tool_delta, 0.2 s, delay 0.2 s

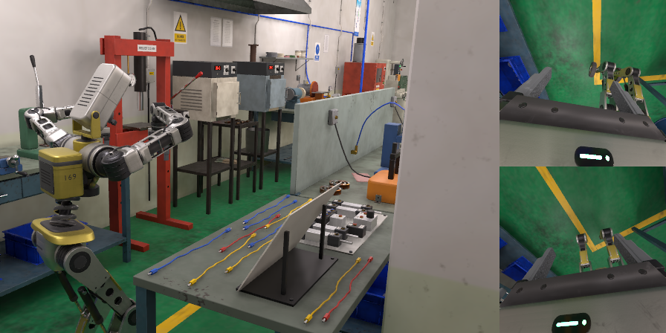R -394 460 2179, 0 100 0, 68 0 -73, 110. L -709 485 2356, 0 100 0, 68 0 -73, 110. Base. Camera 672, 1 22 98, 100 -4 0

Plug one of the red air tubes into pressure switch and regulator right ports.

R501500501500500500500 L501500500500500500500 B540498445
